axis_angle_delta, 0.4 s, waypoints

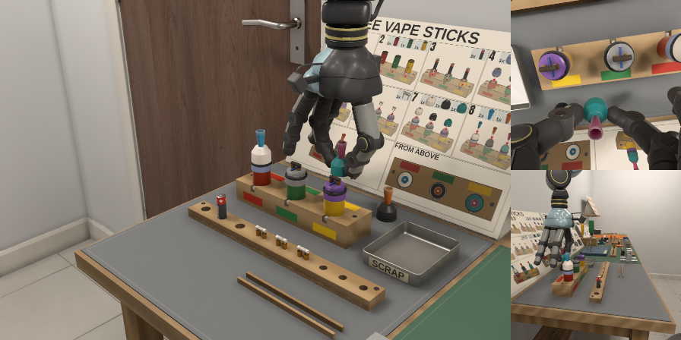R 739 179 91, -1 1 -100, 7 100 1, 26, tips 0 -26 176, 30 95 177, 0 23 178, -30 103 174. Camera 145 -393 448, 54 73 -42, 79 -61 -3

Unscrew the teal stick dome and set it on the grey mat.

position: 2.6 2.2 -5.8; rotation: 0.01 -0.05 1.00 10.4; gripper: 1.1; thumb: 0.0 0.8 -0.3; index: 0.0 0.0 0.0; middle: 0.0 -1.3 -0.4; ring: 0.0 0.5 -0.4
